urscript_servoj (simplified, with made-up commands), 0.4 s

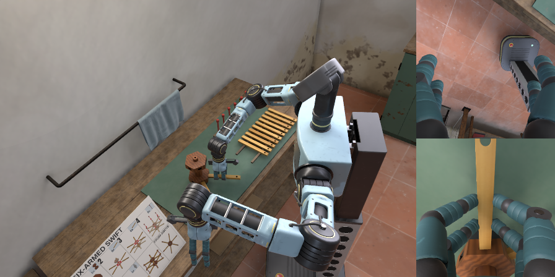R joints 63 33 -92 90 67 -73 -31, 455 -115 69, 0 2 -100, -4 100 2, 11, tips 19 -14 130, 19 14 130, -19 13 130, -19 -14 130. L joints 2 120 13 99 -57 99 -76, 390 419 482, 0 0 -100, 0 -100 0, 112, tips 19 66 131, 19 -66 131, -19 -66 131, -19 66 131. Torso joints 788. Base. Camera 199 839 1404, 20 -65 -73, -98 -17 -11
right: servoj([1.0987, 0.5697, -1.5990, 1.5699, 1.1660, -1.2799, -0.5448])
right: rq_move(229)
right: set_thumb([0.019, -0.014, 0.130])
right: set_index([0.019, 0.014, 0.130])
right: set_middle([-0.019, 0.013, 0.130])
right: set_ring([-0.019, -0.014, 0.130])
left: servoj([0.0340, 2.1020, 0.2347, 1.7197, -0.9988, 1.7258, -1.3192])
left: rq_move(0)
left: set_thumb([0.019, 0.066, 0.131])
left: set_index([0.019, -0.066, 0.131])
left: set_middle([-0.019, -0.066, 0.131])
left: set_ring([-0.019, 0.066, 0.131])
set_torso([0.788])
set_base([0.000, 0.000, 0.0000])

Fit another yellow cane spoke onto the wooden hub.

right: servoj([1.1105, 0.5605, -1.6137, 1.5613, 1.1753, -1.2738, -0.5221])
right: rq_move(242)
right: set_thumb([0.019, -0.015, 0.130])
right: set_index([0.019, 0.015, 0.130])
right: set_middle([-0.019, 0.014, 0.130])
right: set_ring([-0.019, -0.015, 0.130])
left: servoj([0.0332, 2.1026, 0.2353, 1.7183, -0.9980, 1.7262, -1.3199])
